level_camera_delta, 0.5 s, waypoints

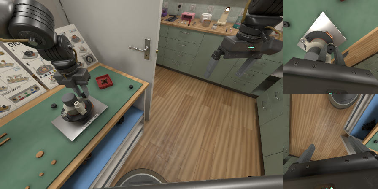R 296 235 313, 0 100 0, -100 0 -6, 110. L -268 359 331, 0 100 0, 100 0 1, 23. Camera 1360, 0 74 67, 100 0 0

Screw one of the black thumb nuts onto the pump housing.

R500500500 L500500499500641500496
